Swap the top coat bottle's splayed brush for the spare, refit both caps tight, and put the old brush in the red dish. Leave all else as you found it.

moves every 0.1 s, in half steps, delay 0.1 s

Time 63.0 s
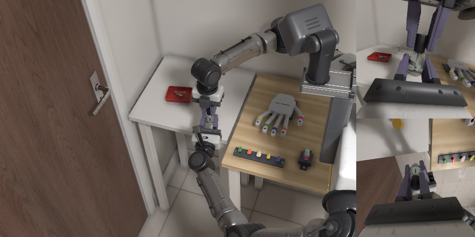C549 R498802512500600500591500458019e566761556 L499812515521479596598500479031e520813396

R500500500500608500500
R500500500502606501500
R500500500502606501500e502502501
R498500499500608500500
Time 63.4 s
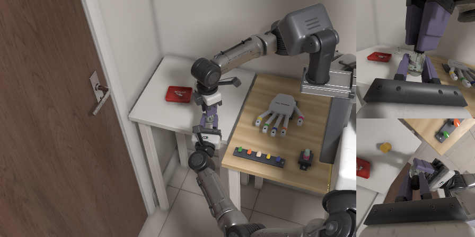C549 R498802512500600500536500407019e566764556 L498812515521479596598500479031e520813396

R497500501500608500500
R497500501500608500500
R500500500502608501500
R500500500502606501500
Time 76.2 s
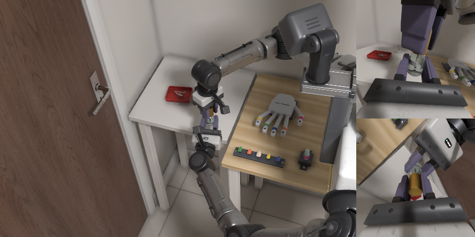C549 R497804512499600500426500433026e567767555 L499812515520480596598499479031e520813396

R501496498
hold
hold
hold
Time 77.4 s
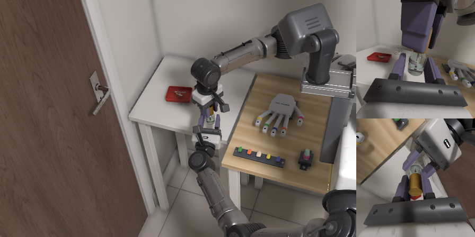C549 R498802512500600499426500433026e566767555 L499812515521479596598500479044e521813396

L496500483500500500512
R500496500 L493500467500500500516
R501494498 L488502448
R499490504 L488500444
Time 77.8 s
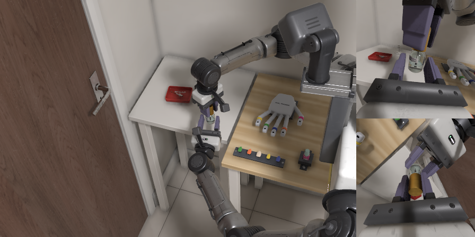C549 R498802513500600500426500433026e566767555 L498812512520479596598500479044e520814393

R499486530 L491500462
R501486558 L499498487500500500500
R502498587 L501498503
R501512601
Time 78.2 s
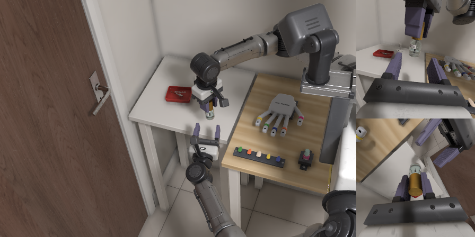C549 R497800518500600499426500433026e569765557 L496812504520479596598500479060e518816385

R501530601
R500544594
R500562584
R501576569
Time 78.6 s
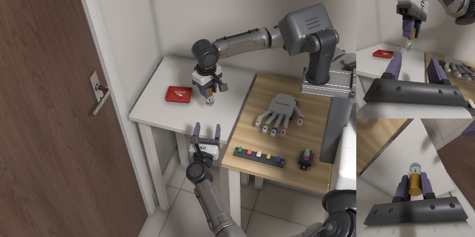C549 R498805538500600499426500433026e576764560 L496812504520479596598500479060e518816385

R501586546e507516498
R501584524e502522494
R498564510e498522493
R499540502e498514495
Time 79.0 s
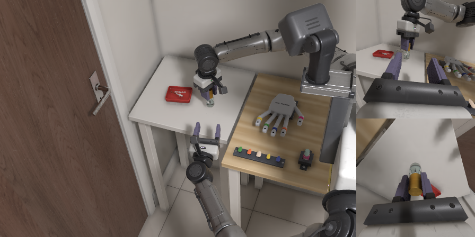C549 R498822549500600499426500433026e578768559 L496812504520479596598500479060e518816385

R500520500
R500510500500500500512
hold
hold
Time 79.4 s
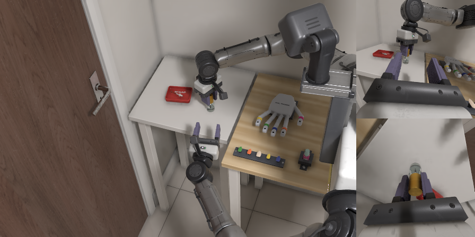C549 R498828550500600500426500433026e578770558 L496812504520479596598500479060e518816385

hold
hold
hold
hold
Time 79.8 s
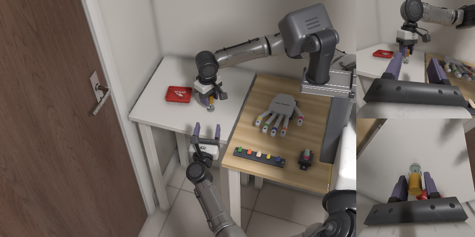C549 R498828550500600500426500433038e578770558 L496812504520479596598500479060e518816385

hold
R500486500500500500522
R500468500500500500540
R500442500500500500540
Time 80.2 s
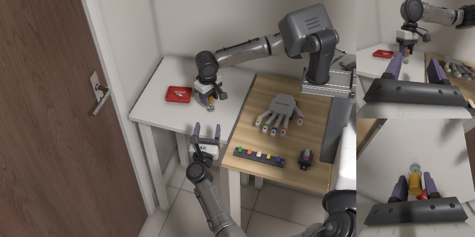C549 R498827549500600500426500433038e578770558 L496812504520479596598500479060e518816385

R500424500500500500540
R500418500500500500540
R500426500500500500540
R500450500
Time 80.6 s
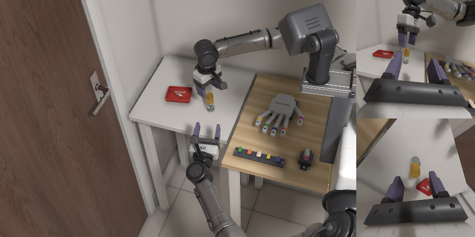C549 R498813549500600500426500433063e579765560 L496812504520479596598500479060e518816385

R500472500
R500488500
hold
R500500500
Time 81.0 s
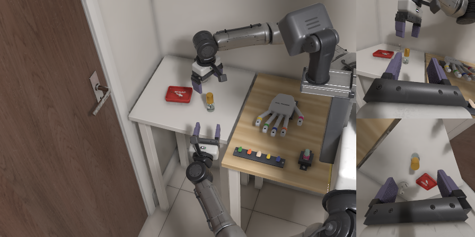C549 R498805549500600500426500433094e579763561 L496812504520479596598500479060e518816385

hold
hold
hold
hold
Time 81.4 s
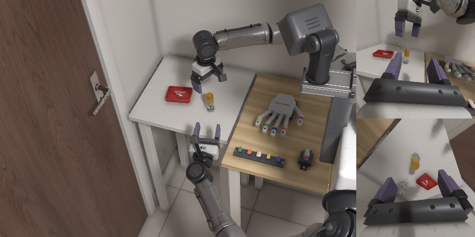C549 R498805549500600500426500433094e579763561 L496812504520479596598500479060e518816385

hold
hold
hold
hold
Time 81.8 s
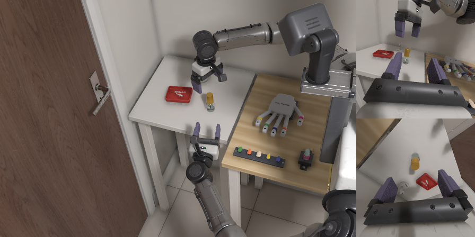C549 R498805549500600500426500433094e579763561 L496812504520479596598500479060e518816385

hold
hold
hold
hold
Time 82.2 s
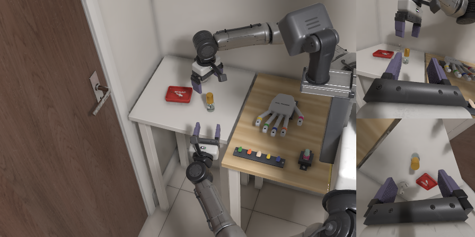C549 R498805549500600500426500433094e579763561 L496812504520479596598500479060e518816385

hold
hold
hold
hold
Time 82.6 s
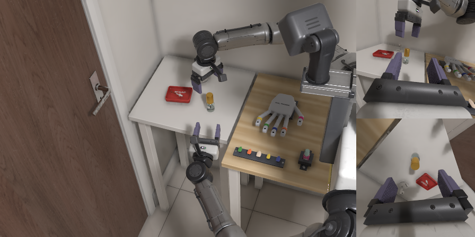C549 R498805549500600500426500433094e579763561 L496812504520479596598500479060e518816385

done
